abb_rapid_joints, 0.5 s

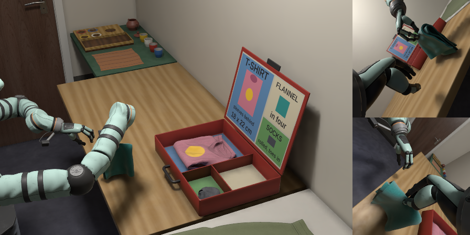R joints 99 40 -56 71 134 -89 -13, 604 -11 926, -1 0 -100, 0 100 0, 3, tips 14 28 104, 18 43 106, 3 44 105. L joints 60 60 -44 140 44 -96 88, 527 127 877, 50 0 -86, -81 34 -47, 22, tips 13 -22 104, 18 -57 106, 3 -57 105. Torso joints 123. Base. Camera 291 -1420 1882, 32 80 -51, 92 -38 -2
T_ROB_R: MoveAbsJ [99.5,40.3,-56.2,71.2,133.5,-89.5,-12.8], vmax, fine, tool0;
T_ROB_R: g_MoveTo 3.5;
T_ROB_R: Set_thumb [13.5,27.5,104.5];
T_ROB_R: Set_index [17.7,43.0,105.6];
T_ROB_R: Set_middle [2.7,44.3,105.3];
T_ROB_L: MoveAbsJ [60.2,59.8,-43.9,140.2,43.7,-96.5,87.9], vmax, fine, tool0;
T_ROB_L: g_MoveTo 22.1;
T_ROB_L: Set_thumb [12.8,-22.1,104.1];
T_ROB_L: Set_index [18.0,-56.7,105.5];
T_ROB_L: Set_middle [3.3,-56.9,105.1];
Set_torso [122.9];
Set_base [0.0,0.0,0.0];

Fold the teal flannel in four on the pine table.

T_ROB_R: MoveAbsJ [99.4,40.4,-56.1,71.3,133.6,-89.5,-12.9], vmax, fine, tool0;
T_ROB_R: g_MoveTo 0.0;
T_ROB_R: Set_thumb [18.4,67.6,81.4];
T_ROB_R: Set_index [14.9,16.7,90.0];
T_ROB_R: Set_middle [4.5,30.5,97.2];
T_ROB_L: g_MoveTo 22.4;
T_ROB_L: Set_thumb [13.0,-21.4,104.2];
T_ROB_L: Set_middle [3.4,-57.7,105.3];
Set_base [-0.1,0.2,0.0];
